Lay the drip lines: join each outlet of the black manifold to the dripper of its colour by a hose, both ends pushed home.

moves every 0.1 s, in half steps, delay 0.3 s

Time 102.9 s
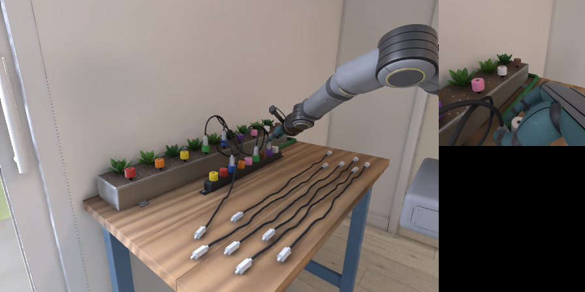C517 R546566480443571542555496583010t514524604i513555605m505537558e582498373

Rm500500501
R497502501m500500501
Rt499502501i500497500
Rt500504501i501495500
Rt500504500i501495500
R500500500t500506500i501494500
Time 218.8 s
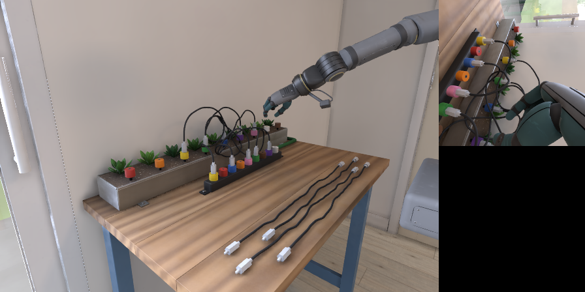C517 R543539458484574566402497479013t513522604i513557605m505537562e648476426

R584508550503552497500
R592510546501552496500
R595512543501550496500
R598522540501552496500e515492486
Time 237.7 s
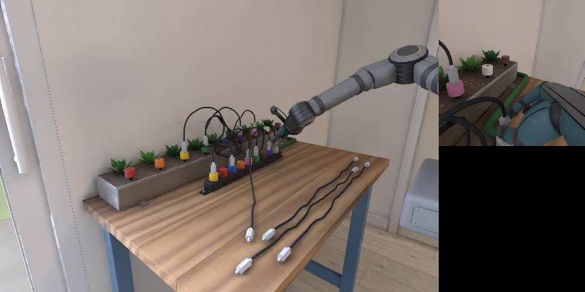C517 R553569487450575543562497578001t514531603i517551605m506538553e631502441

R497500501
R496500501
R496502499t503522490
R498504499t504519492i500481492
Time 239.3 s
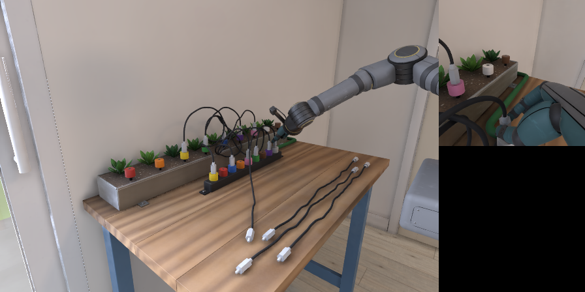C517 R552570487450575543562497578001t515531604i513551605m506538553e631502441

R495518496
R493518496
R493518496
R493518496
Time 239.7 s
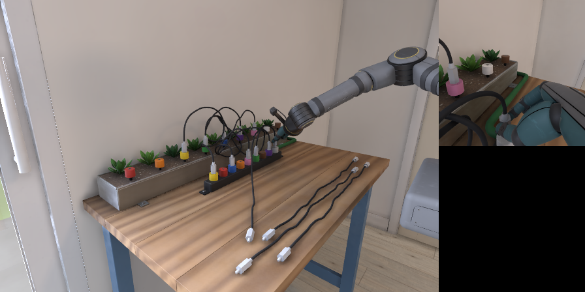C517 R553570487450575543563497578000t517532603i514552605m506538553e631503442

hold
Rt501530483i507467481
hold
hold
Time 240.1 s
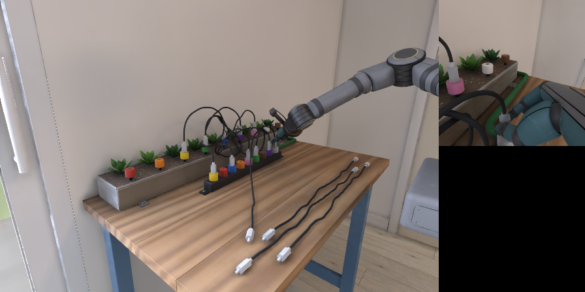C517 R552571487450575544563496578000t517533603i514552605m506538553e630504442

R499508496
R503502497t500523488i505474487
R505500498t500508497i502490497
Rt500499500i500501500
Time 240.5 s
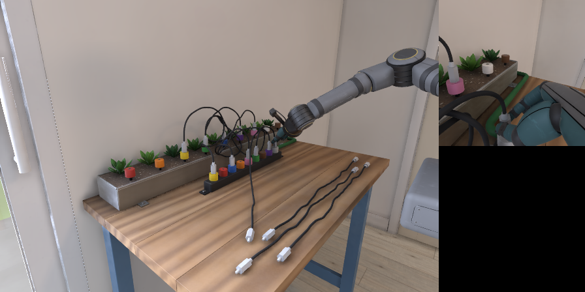C517 R552571487450575544563496578000t517533603i513552605m506538553e630504442

Rt500499500i500501500
R500502500t500499500i500502500
Rt500498500i500502500
Rt500497500i500502500
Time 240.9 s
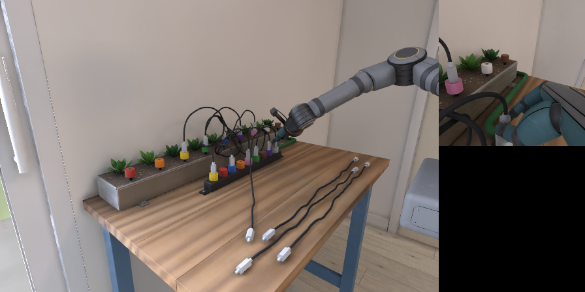C517 R553571487450575543562497578003t517531604i513554606m506538553e632503442

Ri500502500
R500498500i500500499
R499490502t499497500i500499500m500499502
R501480503503500499500t497497501m500499505
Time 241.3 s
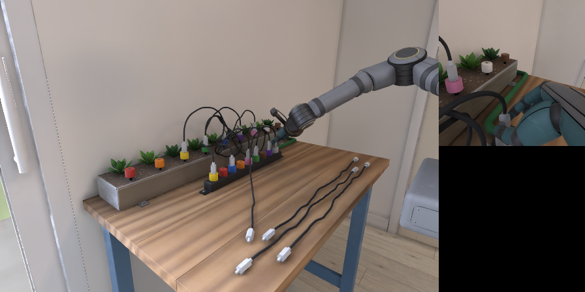C517 R553571487450576542562497578006t517528604i513556606m506538553e632503442

R503474503t497497500
R503472503505500498500t497497501m500500505
R501478503m500500502
Rm500500502
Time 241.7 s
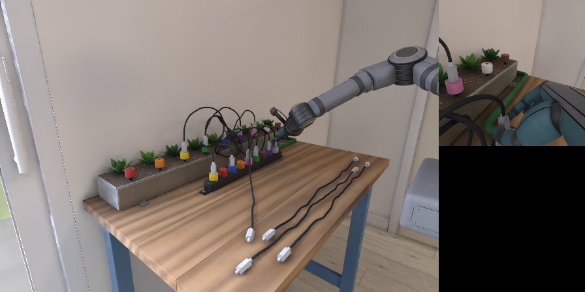C517 R553569487450575543562497578009t516525604i513556605m506537556e632502442

R500494500t499500500m500500502
hold
Rm500500502
Rm500500502
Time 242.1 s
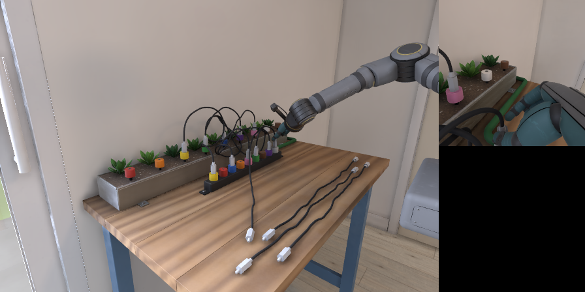C517 R553566487451575544562495578011t514523605i513556606m506537559e632500441

hold
R498502499
R497502501t500503500i500497500
Rt500505500i500495500
R497502501i500494500
Rt499505500i500494500
Rt499505500i500494500
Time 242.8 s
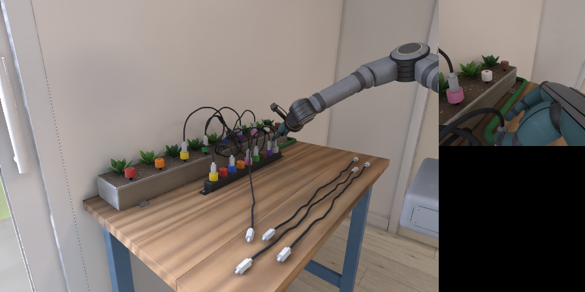C517 R553566487451575544562495578009t513524605i513554606m506537562e632500441

Rt500503500i501494500
Rt500503499i501495498
Rt500507498i501492497m500500499
Rt500507497m500500497
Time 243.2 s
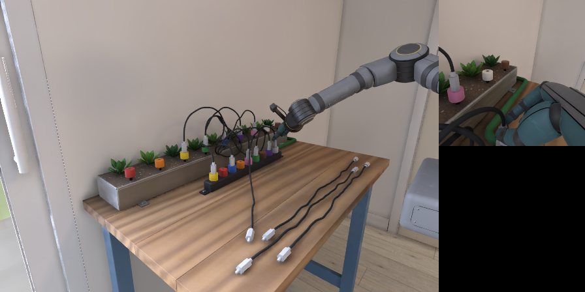C517 R553566487451575544562495578001t513529605i513549606m506537562e632500441

R504500501t501511497i502491497
R506500502t501510497m500500497
R506504502m500500497
R504506501i501491497
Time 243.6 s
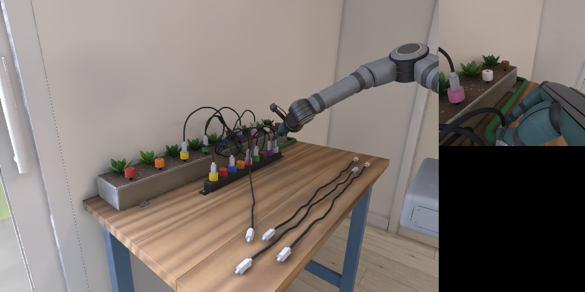C517 R553566487451575544562495578000t513530605i514546605m506537560e632500441

R502510501m500500497
R500514500t500511496i501489496
R500518500t500513496i501488495m500500498
R498522499t500515495i502486494m500500498
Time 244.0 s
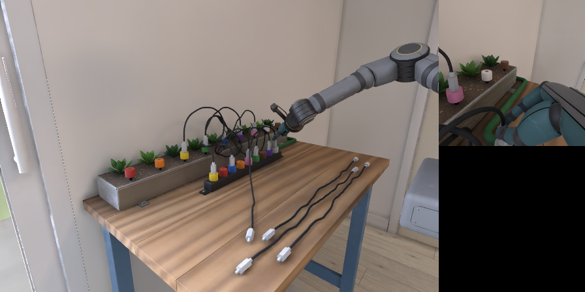C517 R553567487451575544562495578000t514530605i515546606m506537557e632500441

R498526499t500516494i502484493
R498530499t500518493i502483492m500501498
R497530501t499519493
R497532501
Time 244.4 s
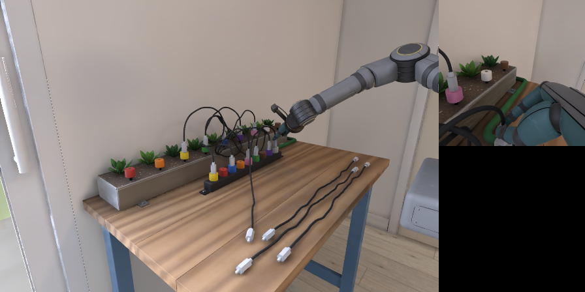C517 R553567487450574545562494578000t515530605i516545605m506537554e632501441

R497532501
hold
hold
R501512503
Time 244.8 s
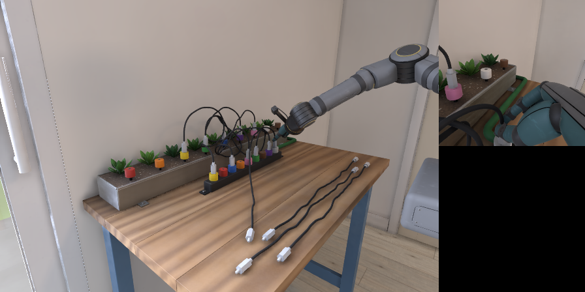C517 R554568487450574545562494578000t517531604i517546606m506538553e631502441

R505502504t498517493
R505500504t497511495i499487494m500500502e513496500
R505500504t496499499i497500498m500500505e508500501
Rt496491500i497510500m500498507e506504502
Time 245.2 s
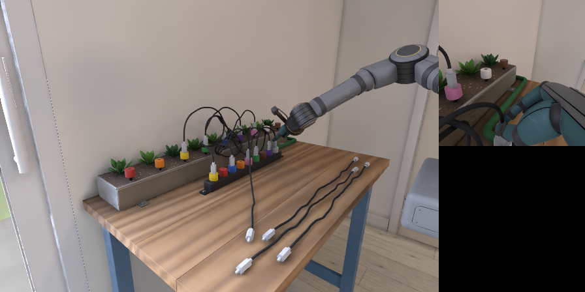C517 R554568487450574545562494578000t517532604i517546606m506538553e632501441

Rt497490500i498512500m499499507
Rt497490500i498513500m499499505
Rt498493500i499506500m500500502
Rt500498500i500501500m500500501
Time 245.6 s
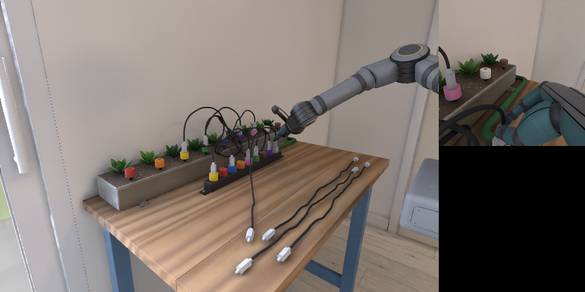C517 R554568487451575544562495578003t515528604i514550605m506537558e633501441

R503496499t500501500
R510484491
R521466482
R534442469
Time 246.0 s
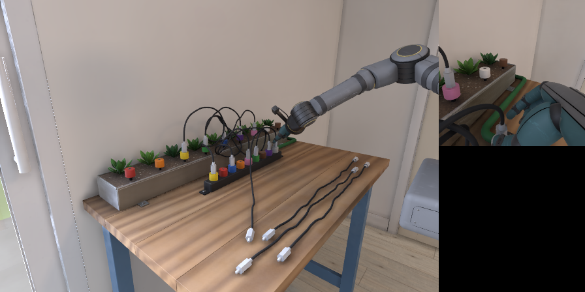C517 R554568487451575544562495578015t512520604i513559605m505536562e633501442

R543422462
R546398459500496500500e565428470
R542384457498490499500e572426461
R516382453498478499500e569432458
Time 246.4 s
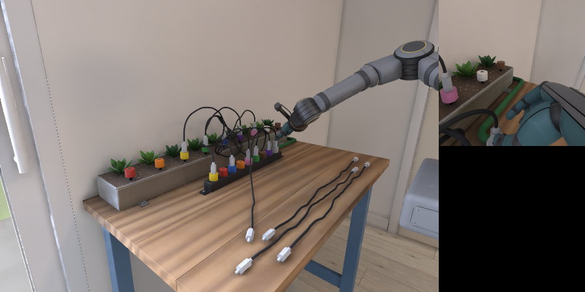C517 R558563485451575544562495578014t512521604i513558605m505536562e637495440

R485392444500466500500e556446460
R452424435499456502500
R432456428499450502500
R425482423497446503500
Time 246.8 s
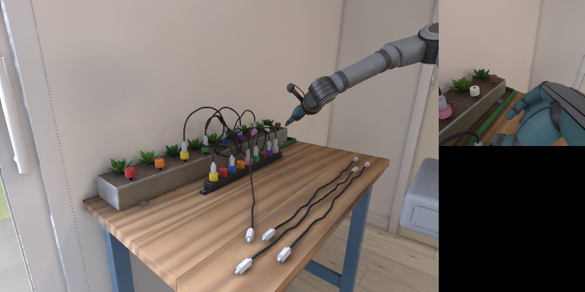C517 R563546478448575541557495582013t512521604i513558605m505536562e648485434

R425498422497446503500
R432504422497446503500
R438504422499446504500
R444506422499446502500
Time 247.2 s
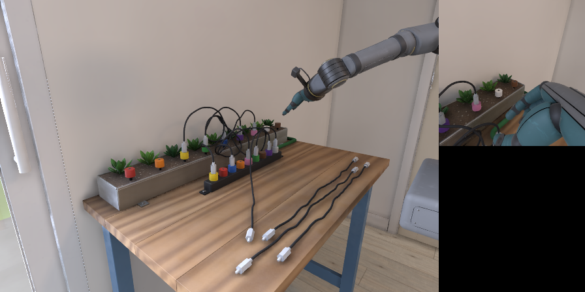C517 R553538466439575525534496594013t512521604i513558605m505536562e649483432

R448504423497446501500e504518512
R451506422497448501500
R453504421497448503500
R455506421497448503500
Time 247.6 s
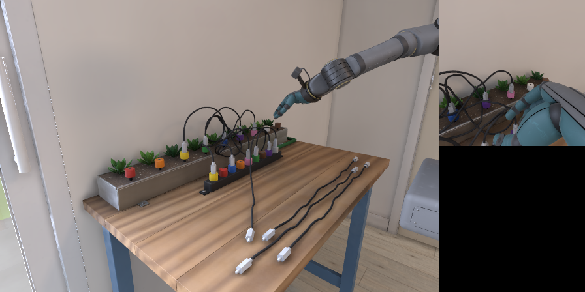C517 R543539453433574507507497600013t512521604i513558605m505536562e649484433

R458504420497446503500
R458504418496446501500
R461504417496446501500
R462504413496446501500
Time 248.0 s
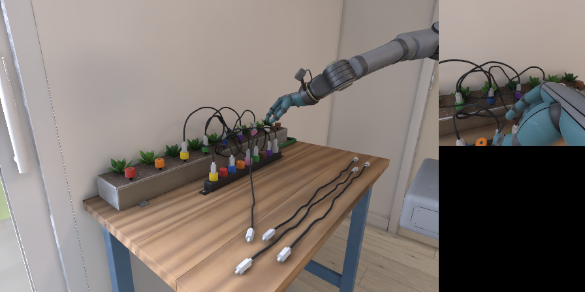C517 R537540442433574489482498598013t512521604i513558605m505536562e649486435

R465506410497448501500
R469504405497448501500
R471506399497448501500
R476508392496446501500
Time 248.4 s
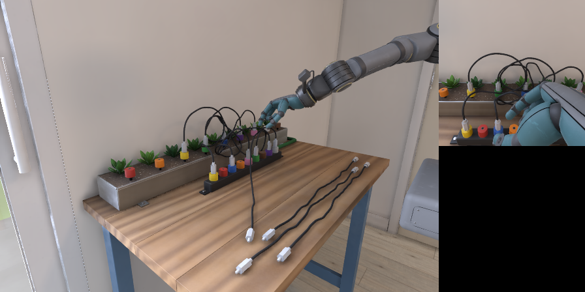C517 R530541426440573467452500588013t512521604i513558605m505536562e646488436

R478514387496446501500
R478528385496446499500
R480544385496448499500
R478568397496448499500
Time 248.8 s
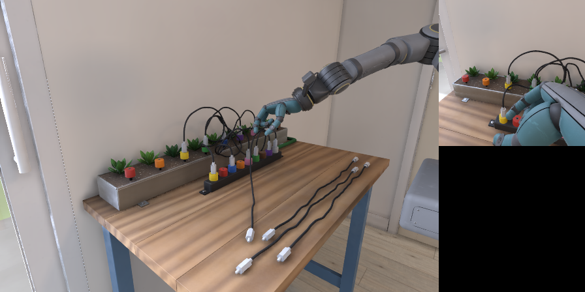C517 R526542410451572451430501571013t512521604i513558605m505536562e641489437

R477590407496448499500
R473610425498450499500
R471622437498456499500
R471622448500468500500e422586505
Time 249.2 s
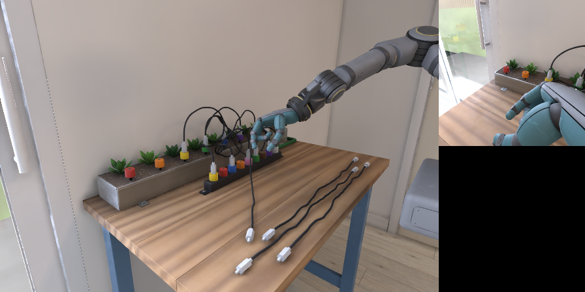C517 R523549392468571438413503549013t512521604i513558605m505536562e630492437

R475614456e435588503
R481596462500492500500
R487576470
R491548482
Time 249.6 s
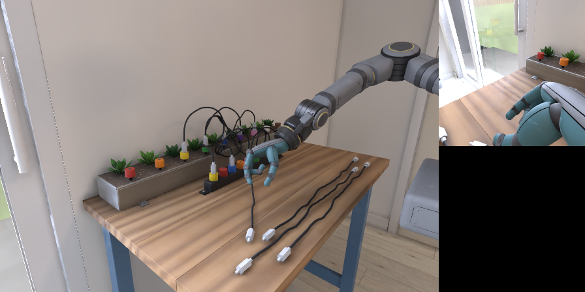C517 R519567382483571431404504528013t512521604i513558605m505536562e618505438

hold
hold
hold
hold
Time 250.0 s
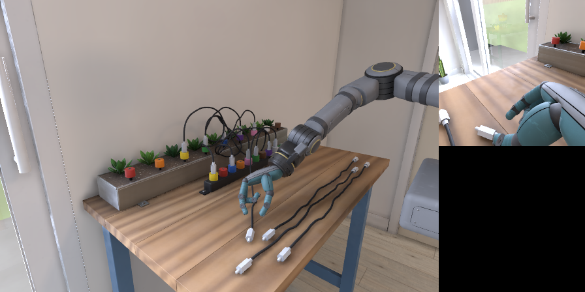C517 R517579377485571431403504526013t512521604i513558605m505536562e614515438

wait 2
R496504492500498500500
R491510482500496500500
R484518471
R481522468500496500500
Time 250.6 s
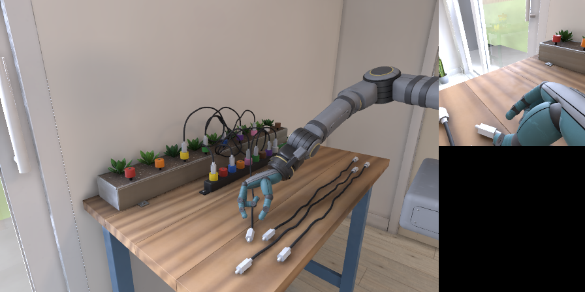C517 R517579377484571431403504526013t512521604i513558605m505536562e614515438

R484524471
R489522483
R492516493
R491508501
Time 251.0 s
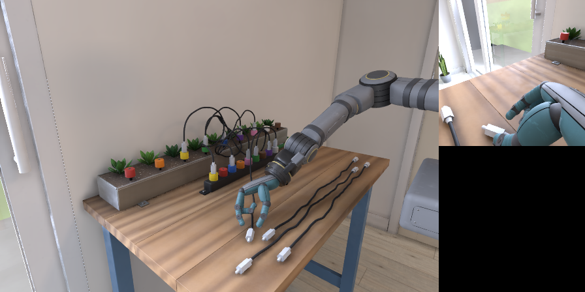C517 R515582372486571431403504524013t512521604i513558605m505536562e610519437

R489502502
R488500504
R486500504
R488502504
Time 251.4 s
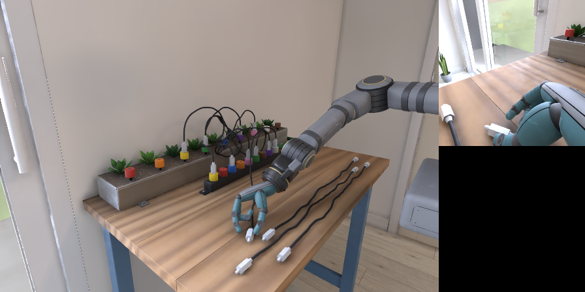C517 R513585371486571431403504523013t512521604i513558605m505536562e608521436

R490504503
R495508502
R499510502
R501510503
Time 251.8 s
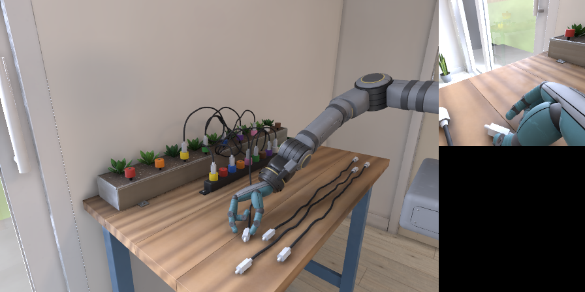C517 R511585372486571431403504523014t513521604i513558605m505536562e606519434

hold
R502506501
Ri499499500
Rt501508498i500493498
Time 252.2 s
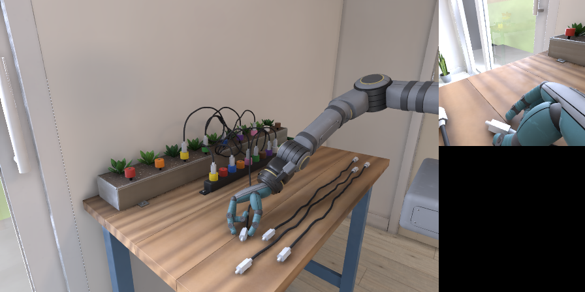C517 R511586372486571431403504523013t513521604i514558605m505536562e606520434

Rt502520494i502481494m500500498
Rt503530487i504471487m500500497
Rt503526488i504475488
Rt502526488m500500497
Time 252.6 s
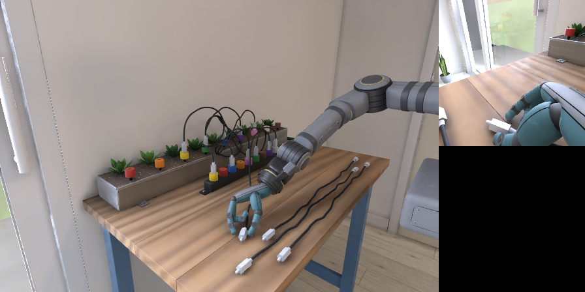C517 R511586372486571431403504523005t514527603i514552604m505536562e606521434

Ri504476488m500500497
hold
Rm500500497
hold
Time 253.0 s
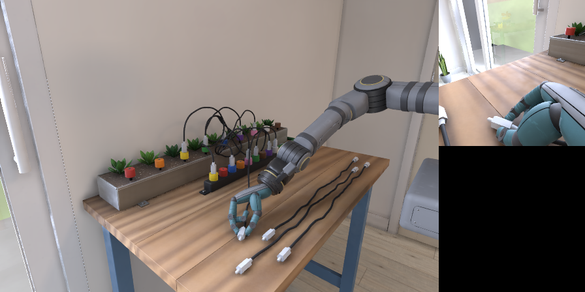C517 R511586372486571431403504523002t514529603i514550603m505536558e606521434

hold
R499482502t502524489i503478490m500501498
R499460504t502522490i503480491
R494428506t503521491i503481492
R492404510t504515495i501487495m500501499
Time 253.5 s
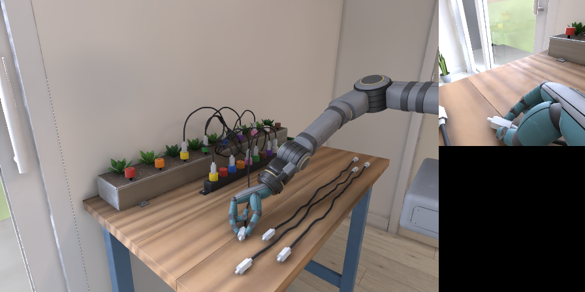C517 R511586372486571431403504523002t514529603i514550603m505536555e606520434

R489382520504500499500t505507498i501495498m500501499
R493372532509498499500t505506499i501496499
R511378554516496497500t504507498e552468522
R532394579523494495500t502509498i500493498e568476530
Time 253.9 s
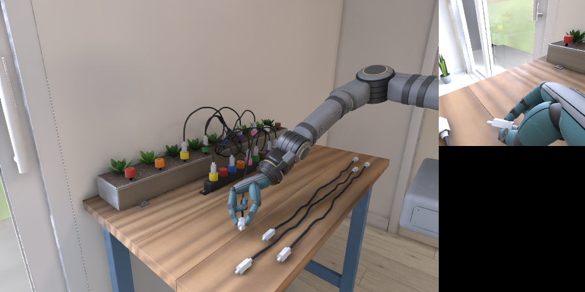C517 R510578373486571431403504523002t511529603i513550604m505537553e606512433

R555420599527494495500t501512497i501490497e582476532
R569440613530494493500t502514496i502487496e589476530
R579456616534494493500t502516494i502485494e591476525
R580464618536492493500t503517493i503483493
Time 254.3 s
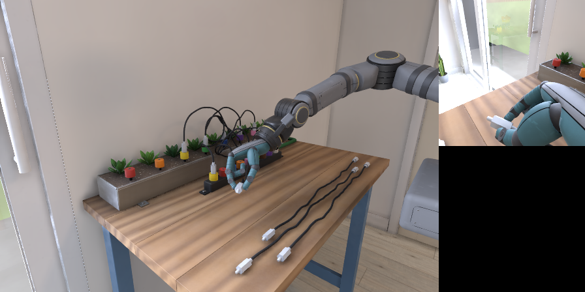C517 R510560380488576436403503523004t514528603i514551604m505538553e612505436

R582468619539492492500t502519492i503481492
R582468619541492493500t503520491i504480491
R582468619543492492500t503521491e582472501
R579470620543492492500
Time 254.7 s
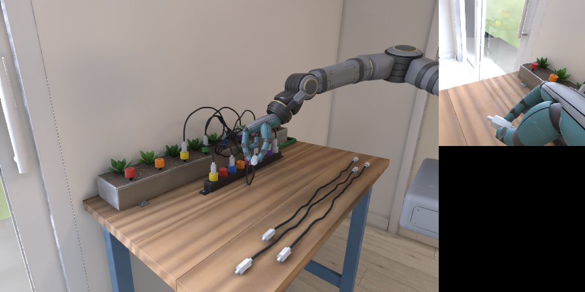C517 R521552397492586449402503520003t513529604i513551604m505538552e626501440

R574470623545492492500
R569472625545492492500
R564470628546492495500e557482488
R562470629546492495500t501514495i502486495e553488488
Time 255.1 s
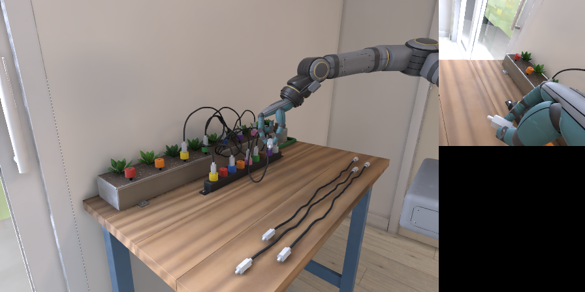C517 R534547416497595469401502517002t514530604i513550604m505538552e639496441

R562472629546492495500t500508498i501492498e550492490
R562472627546492495500e549492487
R567472626546492495500e551492486
R570472623546492495500t501509497e554494485
